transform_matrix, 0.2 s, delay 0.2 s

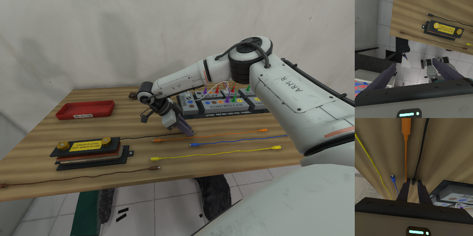R 460 -273 17, -21 -56 -80, 93 -36 0, 26. L 410 326 287, 0 0 -100, 0 -100 0, 128. Base. Head -29 42. Camera 143 -40 440, 66 -36 -66, -48 -88 0
right matrix: 0.285 0.935 -0.212 0.460 0.747 -0.356 -0.562 -0.273 -0.601 0.002 -0.799 0.017; gripper: 0.026
left matrix: 1.000 0.000 0.001 0.410 0.000 -1.000 0.000 0.326 0.001 0.000 -1.000 0.287; gripper: 0.128
base: 0.000 0.000 0.000
head: -0.498 0.726

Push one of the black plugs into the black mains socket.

right matrix: 0.286 0.935 -0.211 0.460 0.750 -0.356 -0.558 -0.273 -0.596 0.002 -0.803 0.015; gripper: 0.000
left matrix: 1.000 0.000 0.000 0.411 0.000 -1.000 0.000 0.326 0.000 0.000 -1.000 0.286
